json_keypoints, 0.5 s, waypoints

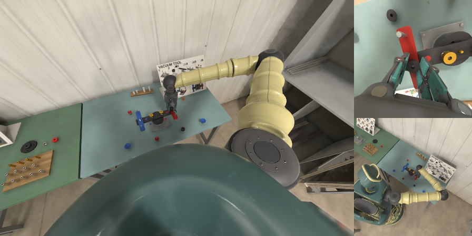R 580 -298 125, 1 0 -100, 66 75 1, 29. Base. Head -33 57. Camera 109 -40 805, 46 -30 -84, -54 -84 0
{"arm": {"points": [579.6, -298.3, 244.6, 564.0, -316.5, 124.5, 596.5, -279.6, 124.8]}, "base": [0.0, 0.0, 0.000], "head": [-0.573, 0.988]}

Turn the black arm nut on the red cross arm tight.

{"arm": {"points": [580.6, -297.8, 244.7, 570.8, -299.7, 124.8, 590.4, -296.0, 124.7]}, "base": [0.1, 0.0, 0.000], "head": [-0.572, 0.988]}
